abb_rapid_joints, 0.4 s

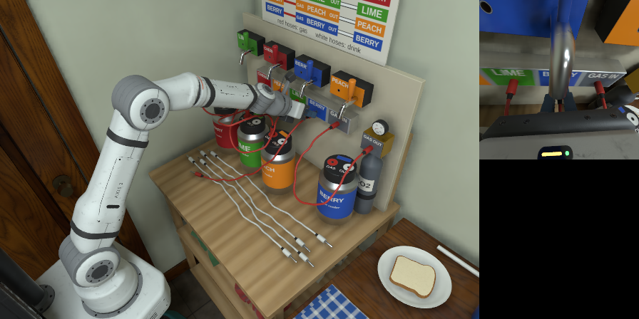R joints 14 32 88 -64 12 -123, 784 -226 296, 73 -37 -57, -32 -93 20, 15. Torso joints 491. Base. Camera -83 -614 966, 57 47 -67, 56 -82 -9
MoveAbsJ [14.3,32.4,88.4,-64.0,11.6,-123.1], vmax, fine, tool0;
g_MoveTo 14.5;
Set_torso [490.6];
Set_base [0.0,0.0,0.0];

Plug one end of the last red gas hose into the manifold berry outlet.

MoveAbsJ [14.5,33.2,87.2,-67.5,11.0,-119.7], vmax, fine, tool0;
g_MoveTo 0.4;
Set_base [0.2,0.0,0.0];
